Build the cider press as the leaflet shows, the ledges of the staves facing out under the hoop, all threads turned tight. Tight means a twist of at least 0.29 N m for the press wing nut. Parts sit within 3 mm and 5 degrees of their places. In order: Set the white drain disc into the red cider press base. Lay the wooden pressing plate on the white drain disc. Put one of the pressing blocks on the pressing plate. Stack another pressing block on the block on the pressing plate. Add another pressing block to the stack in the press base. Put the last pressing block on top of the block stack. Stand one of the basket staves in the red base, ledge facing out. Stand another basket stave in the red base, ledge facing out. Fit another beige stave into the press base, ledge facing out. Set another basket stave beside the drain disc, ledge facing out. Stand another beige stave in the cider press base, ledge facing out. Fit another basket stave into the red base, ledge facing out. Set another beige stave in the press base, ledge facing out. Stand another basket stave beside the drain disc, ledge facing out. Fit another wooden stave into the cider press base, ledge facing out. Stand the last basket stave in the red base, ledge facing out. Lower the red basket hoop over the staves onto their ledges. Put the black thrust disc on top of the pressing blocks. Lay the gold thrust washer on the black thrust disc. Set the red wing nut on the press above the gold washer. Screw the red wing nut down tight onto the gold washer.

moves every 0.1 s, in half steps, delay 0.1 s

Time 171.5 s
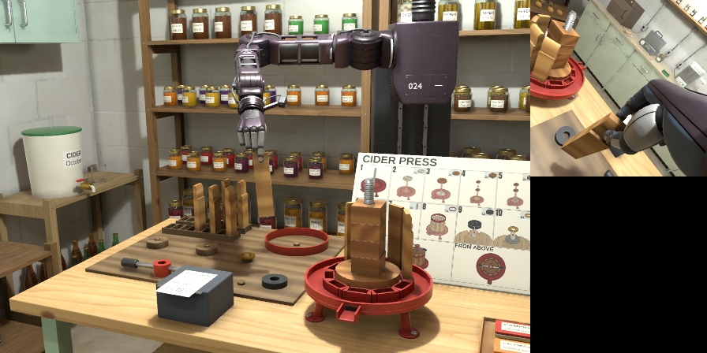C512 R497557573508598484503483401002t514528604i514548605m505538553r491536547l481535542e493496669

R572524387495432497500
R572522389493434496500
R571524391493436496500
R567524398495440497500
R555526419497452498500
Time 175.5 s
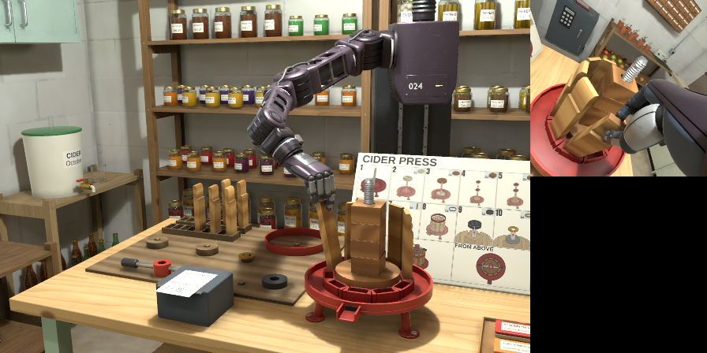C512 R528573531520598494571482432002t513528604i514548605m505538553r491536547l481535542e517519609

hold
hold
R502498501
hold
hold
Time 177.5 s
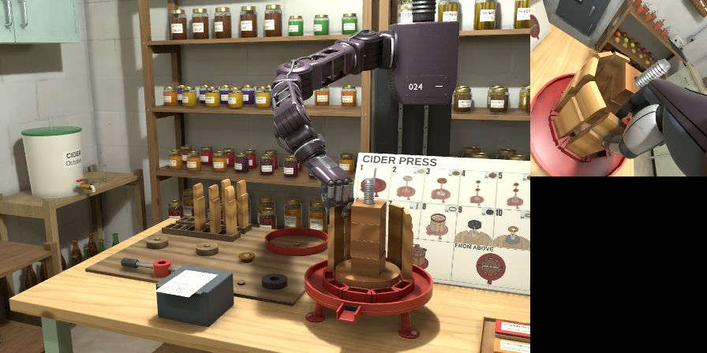C512 R534576529503600499574497432012t513522604i513556605m506536557r491534551l482533546e518515607

R502448504t500495500i500506500m500500502r500500502l501499502
R499422504501500503500t500487500i500513500m500500502r500501503
R490408508499502504500r500500502
R460422524499512516500m500500502r500500502l500500501e460444536
R426450545498522525500e447446556
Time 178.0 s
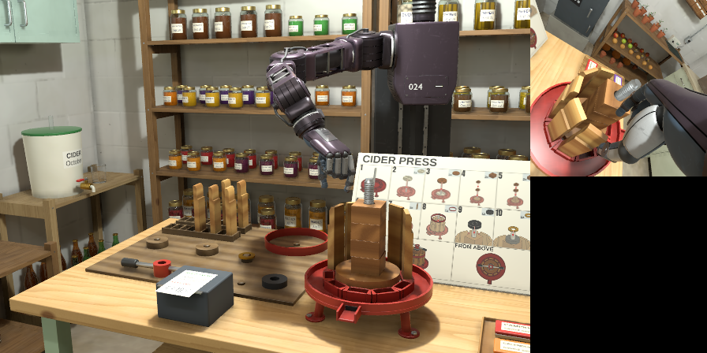C512 R532560530501600499573499431029t513511605i513568605m506537561r491534554l482532549e514508609

R403482561498528532500l500501501
R396504568500532533500
R396516571501534532500
R400520573503534528500
R401520579504534527500
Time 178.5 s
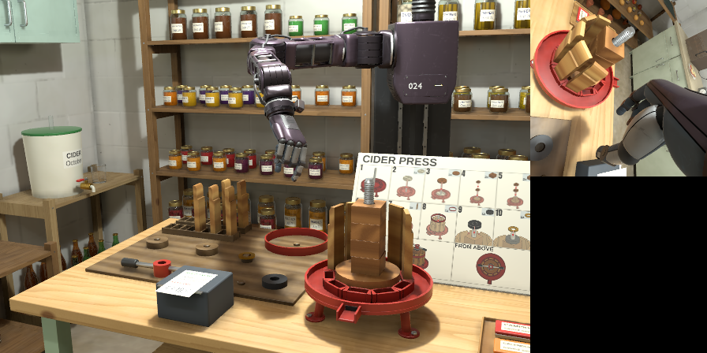C512 R507559545474597502550515415031t513509604i513569605m506537562r491534556l482533550e502499626

R403520582505536522500
R407520587505536518500
R408522593505536515500
R415522597503534509500
R421522603502534504500
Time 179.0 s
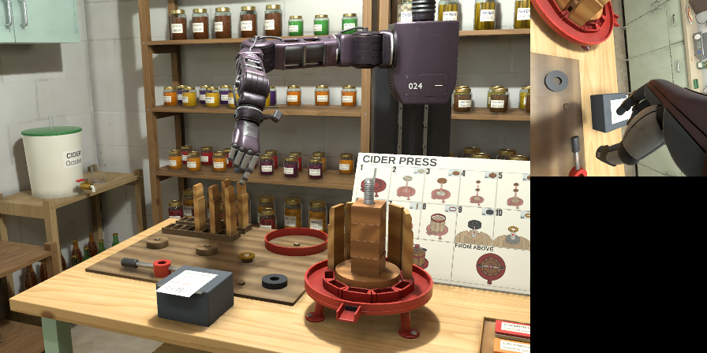C512 R484564564462591514522524405031t513509604i513569605m506537562r491534556l482533550e495499644

R426520609500534500500
R432520611498532496500
R439520615494530491500e501502589
R444520619492530487500e508504594
R448520624488530485500e513506597
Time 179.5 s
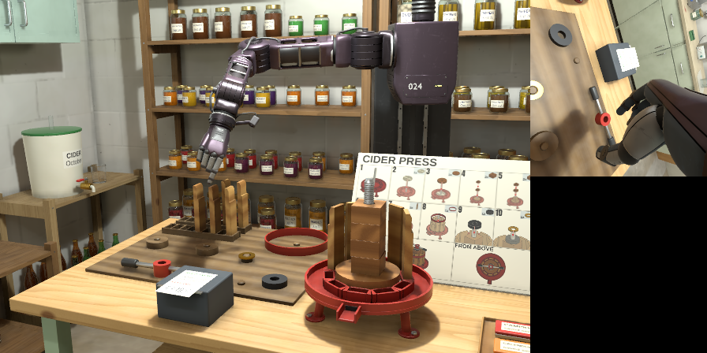C512 R464570594470593523493522403031t513509604i513569605m506537562r491534556l482533550e493499665

R452518624487528484500e520502594
R457518627482528484500e525506593
R464518629479528481500e533512593
R470522631474528481500e540528593
R476524625473526480500e545546584
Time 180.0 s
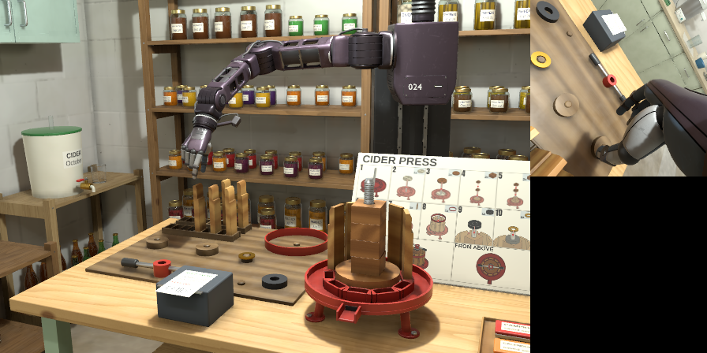C512 R453575626489599513471510405031t513509604i513569605m506537562r491534556l482533550e498501689

R484532597478520486500e537556557
R490536563485514490500
R496528528
hold
R504500498500500500500
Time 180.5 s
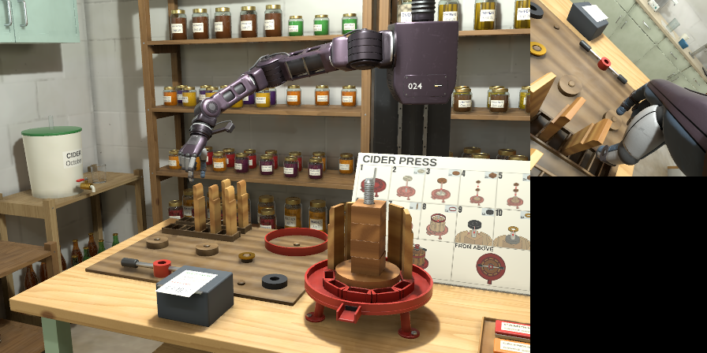C512 R450582644500600500460500408031t513509604i513569605m506537562r491534556l482533550e506512702

R504498498
hold
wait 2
R502498497
R504498493
hold
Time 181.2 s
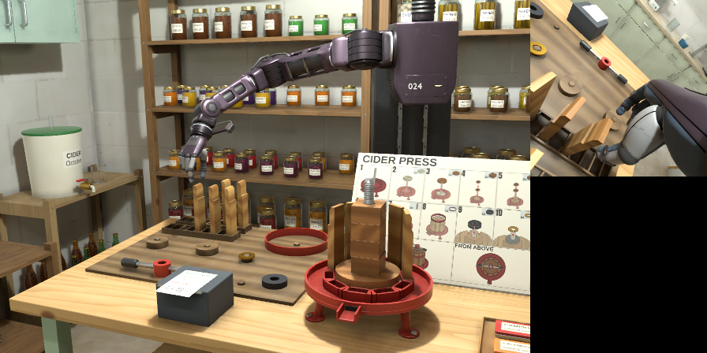C512 R450582644500600500460500409031t513509604i513569605m506537562r491534556l482533550e507512702

R503500495
hold
hold
R502514497
R502530497500502500500
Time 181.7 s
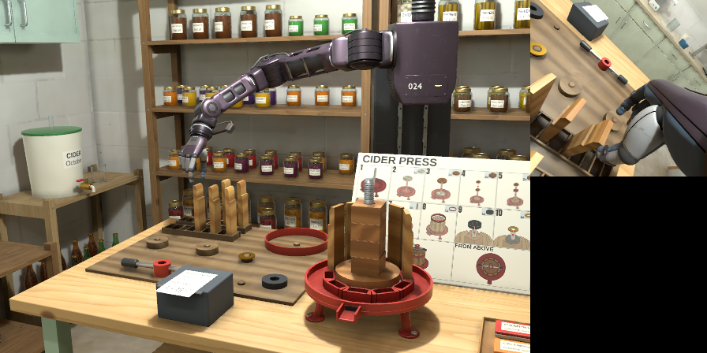C512 R450582643500600500460500409031t513509604i513569605m506537562r491534556l482533550e506512702

R502538497
R502534497
R504522498
hold
R503500499
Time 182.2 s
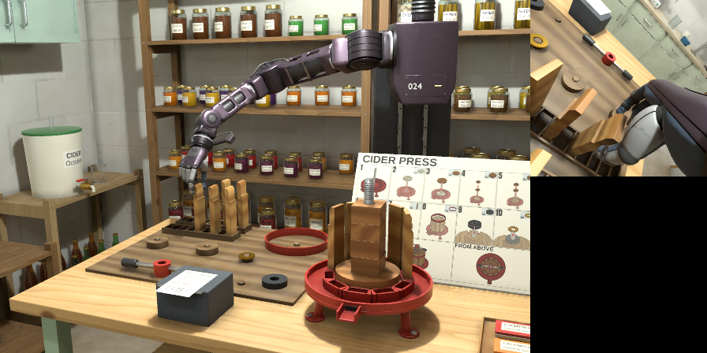C512 R450590643500600500459500409031t513509604i513569605m506537562r491534556l482533550e506517700

Rt500506500i500495500
hold
Ri500495500
Rt500504500i500495500
Rt499504500i500495500
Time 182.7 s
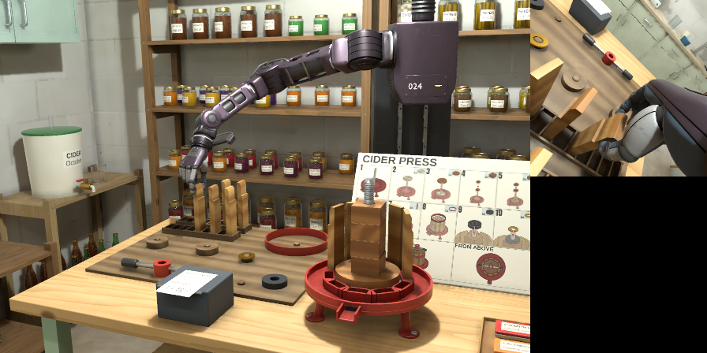C512 R450590643500600500459500409023t513514604i513564605m506537562r491534556l482533550e506517700

Ri500495500
Rt500506499i501494499
Rt502520495i503480494m500500498r500500498l500500498
Rt504533488i505468487m500500497
Rt504536485i505466484r500500497l501500498
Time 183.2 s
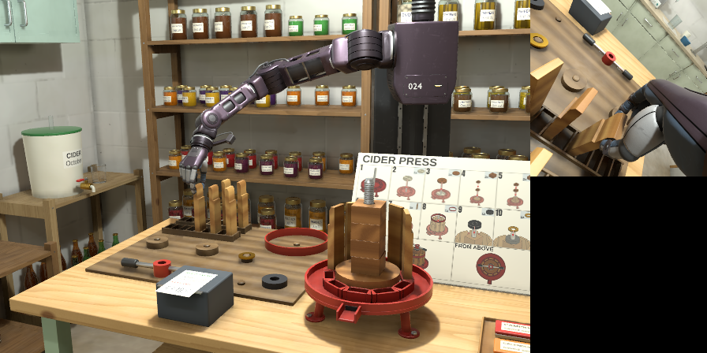C512 R450590643500600500459500409019t513517604i513560605m506537561r491534555l482533550e506517700

Rt504537484i505464483m500500497l501501498
Ri506464483r500500498
R501496498t504536485m500500497r500500498l500500498
R501482498r500500498l500500498
R504466498
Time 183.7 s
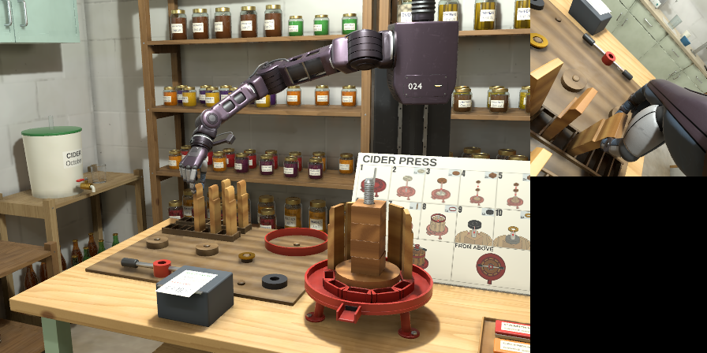C512 R450590643500600500459500409018t513518604i512560605m506537556r491534551l482534546e506517700

R504460498t505536484m500500498r500500498l500501498
R503464499
R503478499
Rm500501498r500501498l500501499
hold
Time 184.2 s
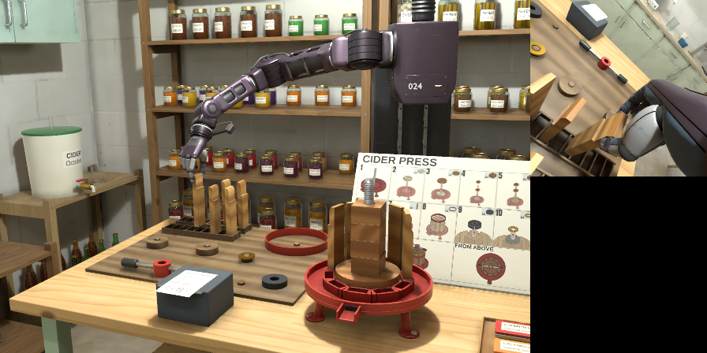C512 R450582643500600500459500409018t514518604i512560605m506537554r491534549l482534544e506512702

hold
R502472497
R502444497
R504414498
R504400501
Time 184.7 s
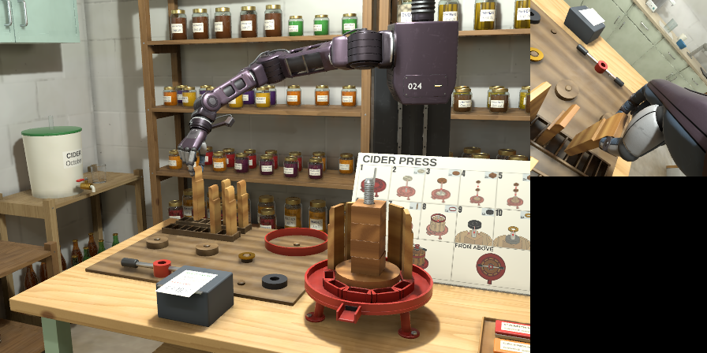C512 R450576643500600500459500409018t514518604i512560605m506538553r492535548l482535543e506509703

R503390499t502536485r500501499
R502388497
R502390497
R502390497
R502390497
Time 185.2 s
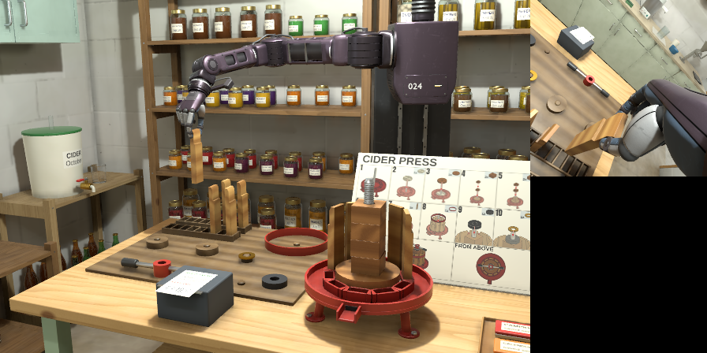C512 R450548643500600500459500409018t514518604i512560605m506538553r492536547l482535543e508497707

R502394497
R504414498
R503438499
R501468498
hold
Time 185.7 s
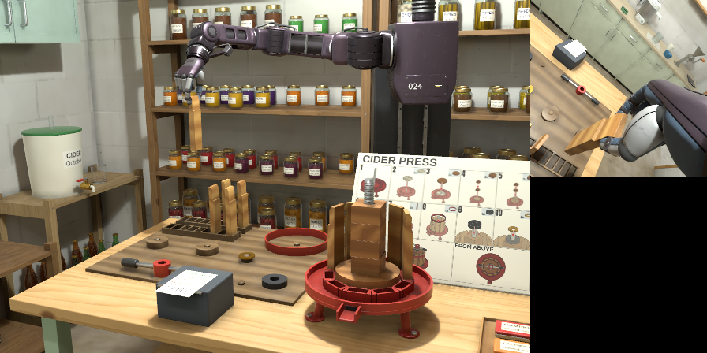C512 R450527643500600500459500409018t514518604i512560605m506538553r492536547l482535543e509489708

hold
hold
hold
B501501503
Rt502536485 B502504513
B504507528
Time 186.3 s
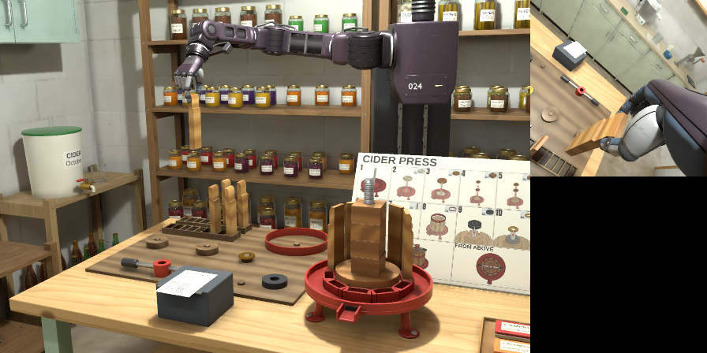C512 R450527642500600500459500409018t514518604i512560605m506538553r492536547l482535543e509489707

B507511543
B509515555
B510518565
B510519572
B511520574
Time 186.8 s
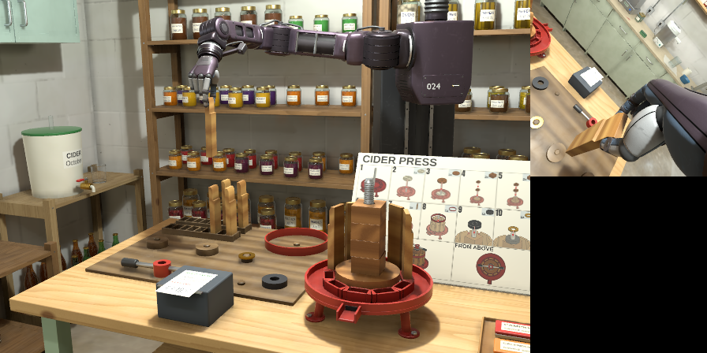C512 R467527608500600500477500403018t513518604i512560605m506538553r492536547l482535543e511489686

R502498501 B511520574
B511519570
B509517563
B508514554
B506511542
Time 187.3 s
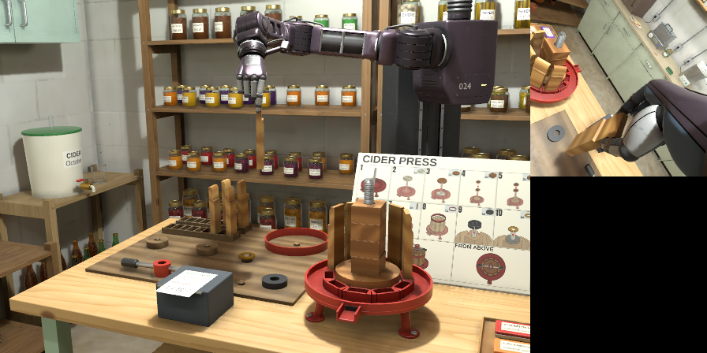C512 R498527568500600500502500400018t513518604i512560605m506538553r492536547l482535543e522489654

B505507527
B502503514
B502501509
B505502518
B509505533
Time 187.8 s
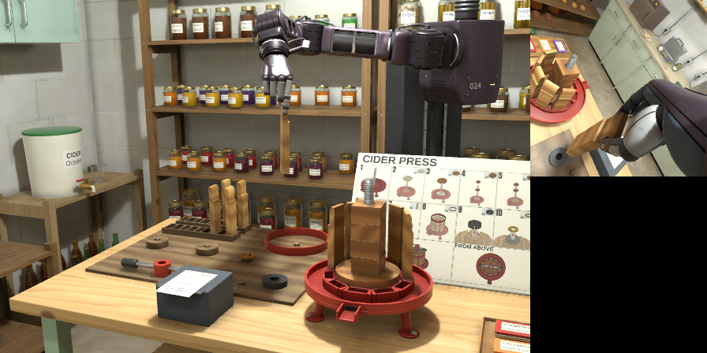C512 R509527557500600500511500401018t513518604i512560605m506538553r492536547l482535543e528489643

B512507547
B515509558
B517510567
B518511572
B519511576
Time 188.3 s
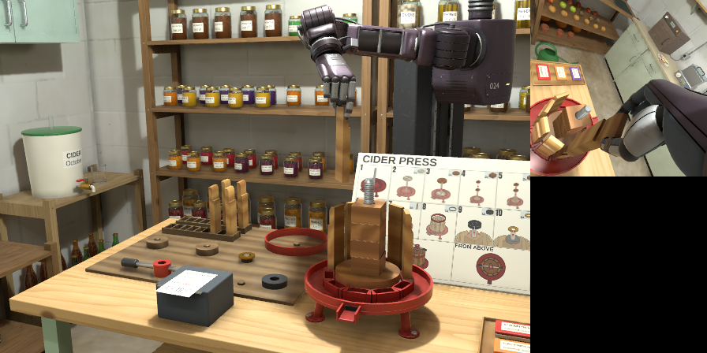C512 R541527530500600500530500405018t513518604i512560605m506538553r492536547l482535543e540489620

B519511575
B518511571
B516510562
Rt502536485 B513508552
B510506541
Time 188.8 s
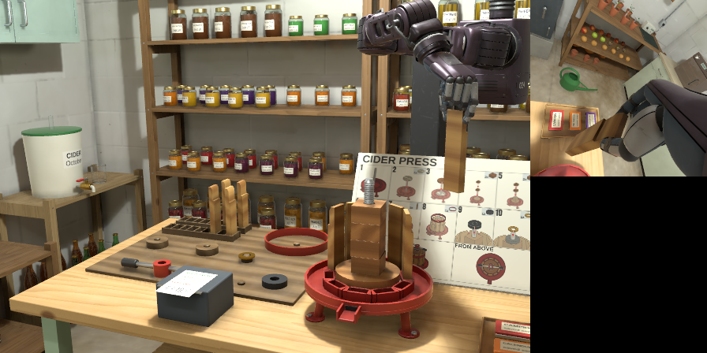C512 R589527506500600500553500415018t513518604i512560605m506538553r492536547l482535543e565489593

B507504528
B504501513
hold
hold
hold
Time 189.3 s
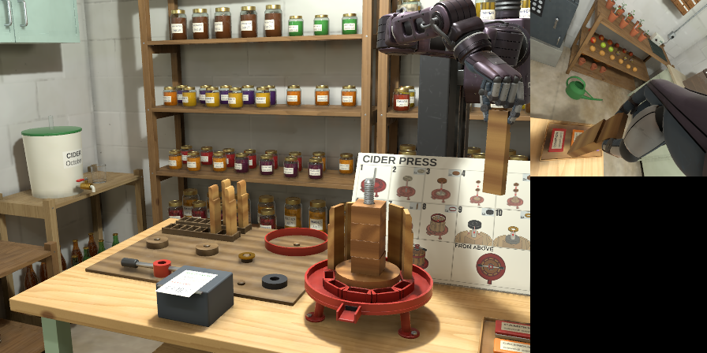C512 R601527502500600500559500419018t510518604i512560605m506538553r492536547l482535543e575489585

hold
hold
hold
Rt506536485
hold
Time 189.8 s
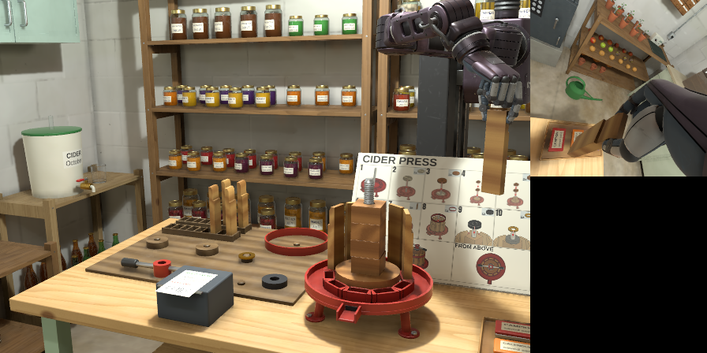C512 R601527502500600500559500419018t510518604i512560605m506538553r492536547l482535543e575489585

hold
hold
R487512498498520503500
R470526495497542505500
R455538492496560507500
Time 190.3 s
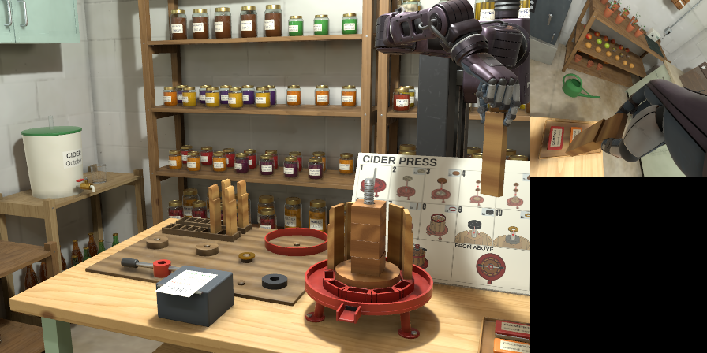C512 R599528501499600499552500414018t511518604i512560605m506538553r492536547l482535543e575488585

R452540493496566507500
R451542492495568508500
R452542490495566508500
R450542489495566508500e513486477
R448544488496568509500t506536484e512502470
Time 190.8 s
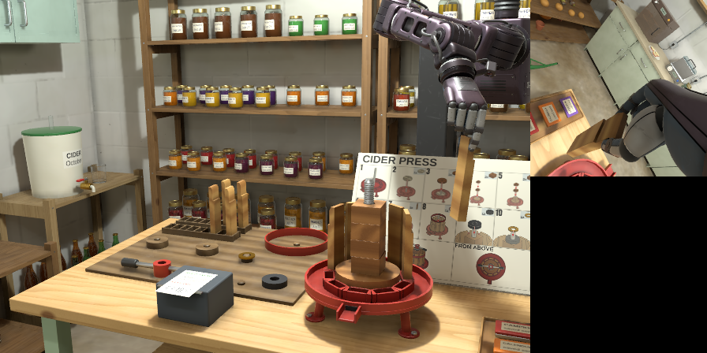C512 R586539499492600498498498400018t511518604i512560605m506538553r492536547l482535543e575480588

R448544488498570511500e516514458
R448542488501570510500
R449542486501570510500
R449542486501570510500
R448544488502570511500
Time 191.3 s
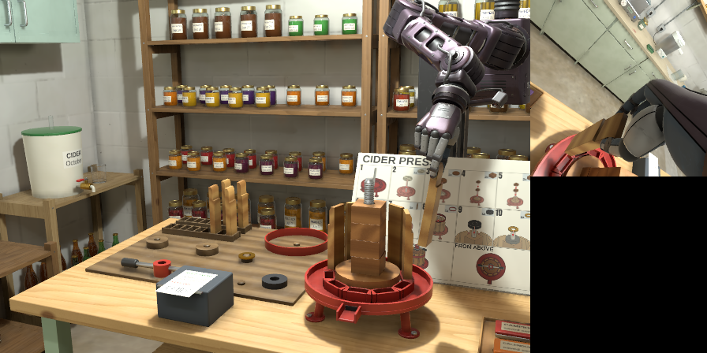C512 R572550496486599504443495418018t513518604i512560605m506538553r492536547l482535543e579482578

R448544488504568512500
R448548488505568510500
R450550489506566509500
R464552493506552506500
R479546496503532507500
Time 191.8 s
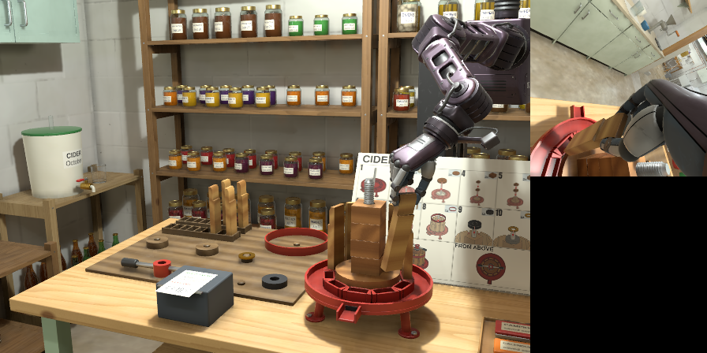C512 R559563493485597517408493462018t513518604i512560605m506538553r492536547l482535543e591493560

R492530497499516504500
R500512500
hold
R502498504
hold
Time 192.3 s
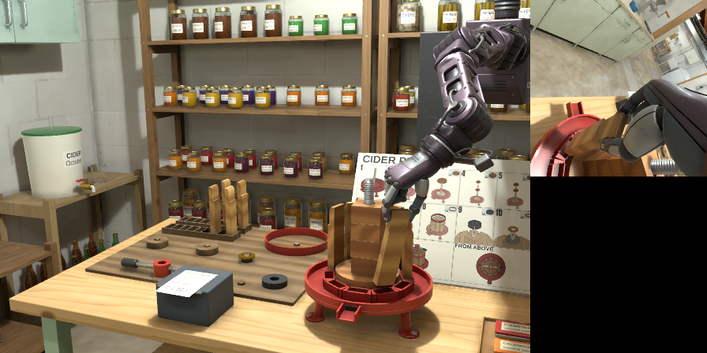C512 R556568492485597519404491472018t513518604i512560605m506538553r492536547l482535543e601500552

hold
R505498503500502500500
hold
hold
hold
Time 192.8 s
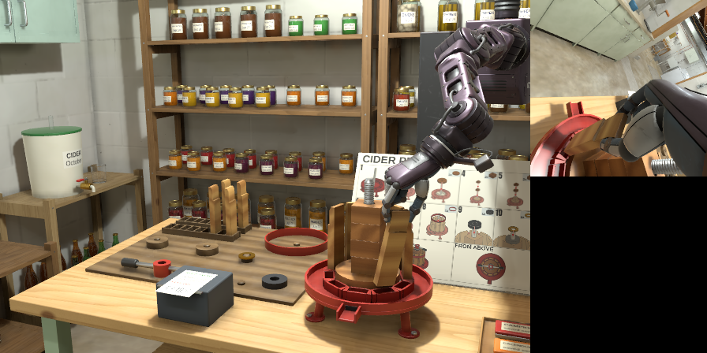C512 R556569492485597519404491473018t513518604i512560605m506538553r492536547l482535543e601500552

hold
hold
R503496507
hold
R503496507
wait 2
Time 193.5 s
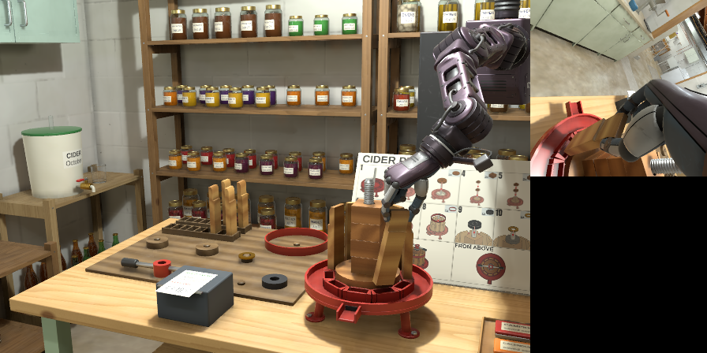C512 R556568492485597519404491473018t513518604i512560605m506538553r492536547l482535543e600500552

hold
R504508505503504502500
R505514503505506503500
hold
R506502502501502503500
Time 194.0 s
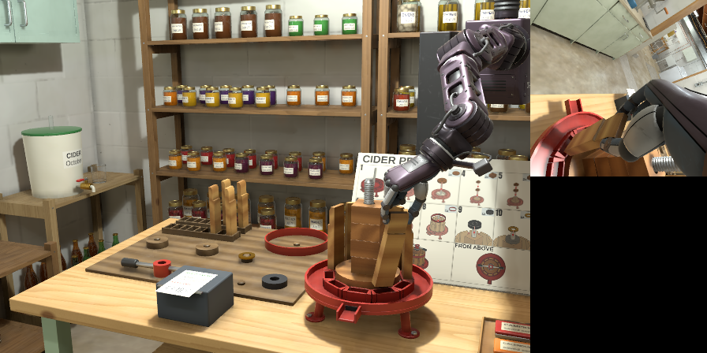C512 R556570493485597521404491475018t513518604i512560605m506538553r492536547l482535543e603502551

hold
hold
R504496505
R505498503
R505504503
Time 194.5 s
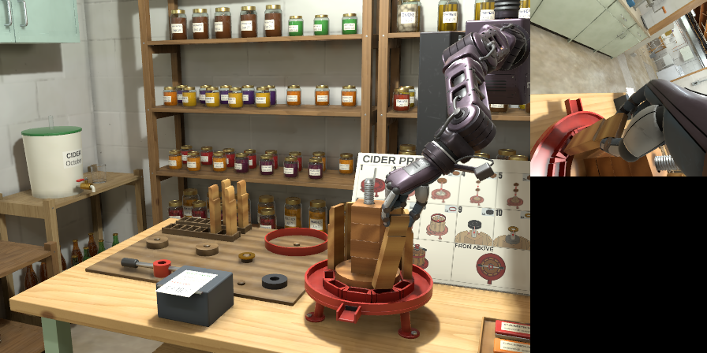C512 R556571492484596521404490475018t513518604i512560605m506538553r492536547l482535543e605503550

R508506503
R512502500
R512500500
R508502503
R500502507497500498500
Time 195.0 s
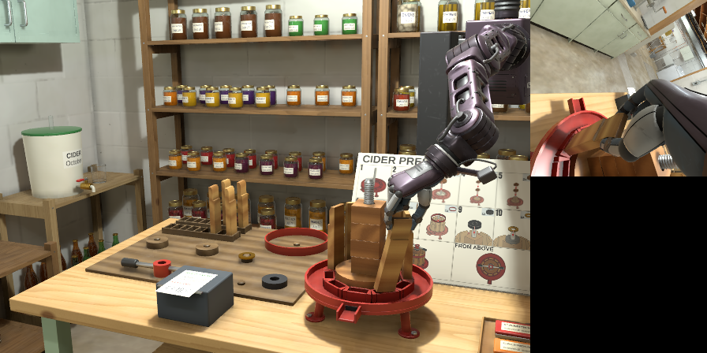C512 R558572492484596521404490475018t513518604i512560605m506538553r492536547l482535543e606504549

R493500514492500495500
R489498521487500491500
R489498524488500490500
R491498521489502491500
hold
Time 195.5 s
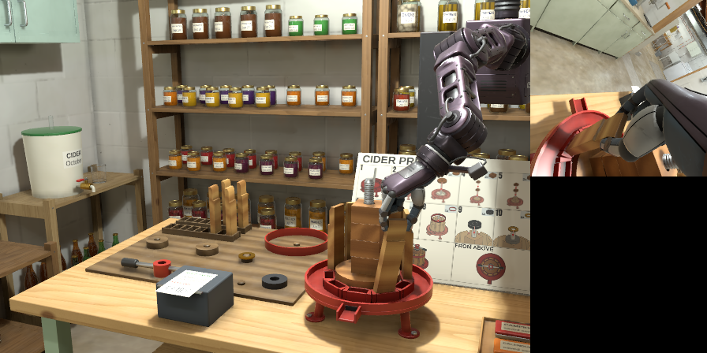C512 R555573494489598514403493476018t513518604i512560605m506538553r492536547l482535543e600499553

hold
hold
hold
R498502513493500496500
R491508521488498490500
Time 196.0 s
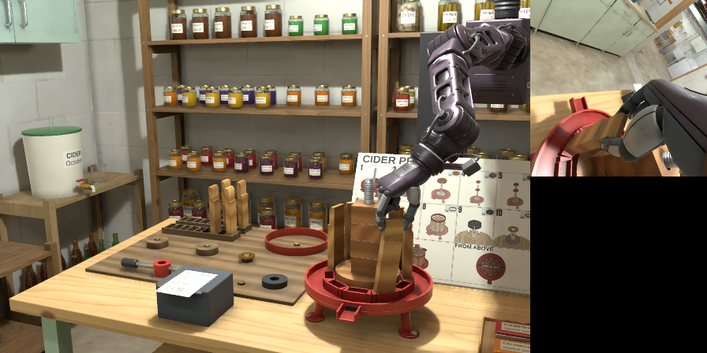C512 R555573495491599512403494477018t513518604i512560605m506538553r492536547l482535543e598498554

R485510526484498487500
R487508523484500487500
R493504514
Rt502528490i505472489
Rt500510498i501490498
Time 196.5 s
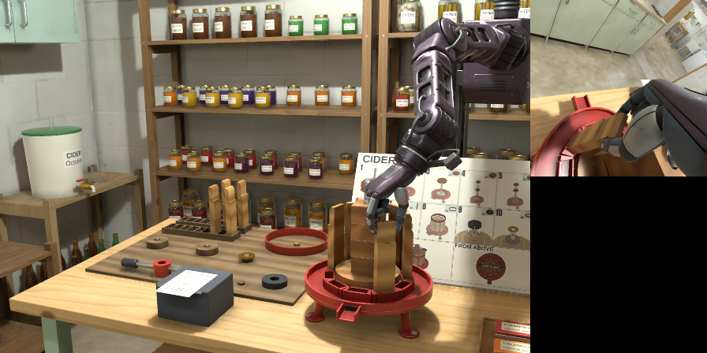C512 R552576499500600501403500477018t513518604i512560605m506538553r492536547l482535543e592495559

Rt500499500i500501500
R505498503t500497500i500503500
Rt500496500i500505500
Rt500492499i501508500m500499504r500500503l500499503
Rt500495500m500500505r500499503
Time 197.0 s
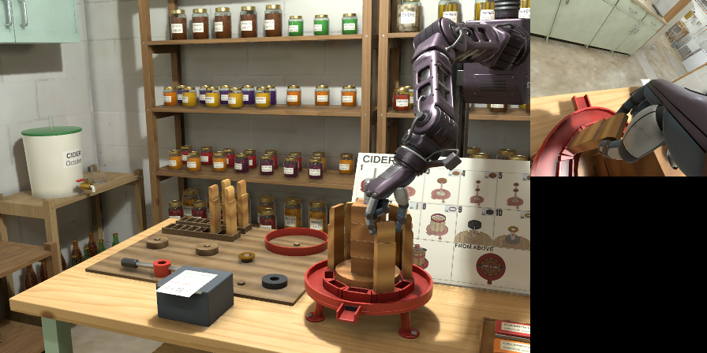C512 R552576499500600501403500477023t513515604i512564605m506538553r492536547l482535543e592495559

Rt500498500i501501500m500500505r500498506l500499503
R503494502i500498500m500500505r500499503
R503476502m500500504r500500503l501498503
R503456502t500499500i500502500m500500504r500500502
R502438504i500502500l501499502
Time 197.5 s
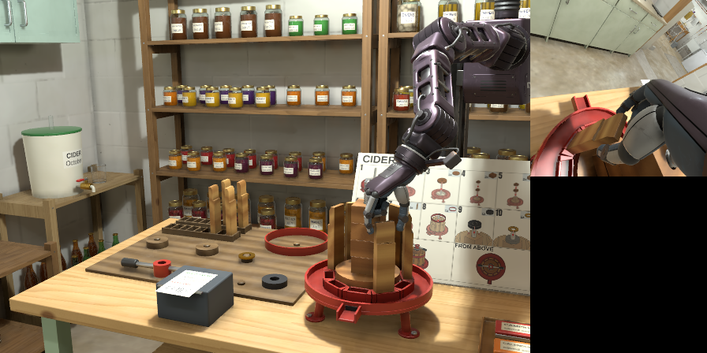C512 R552575499500600501403500477029t513511604i513567605m506537560r492534553l482534547e591494560

R502428504r500500502l500500501
R503432502l500500501
R504446501r500500501
R504470501
hold
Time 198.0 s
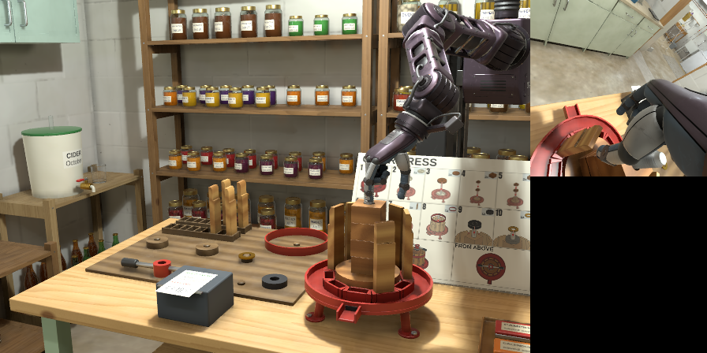C512 R552559499500600501403500477031t513510604i513569605m506537563r492534555l482532550e587486566

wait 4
R504498501
hold
R504500501
hold
hold
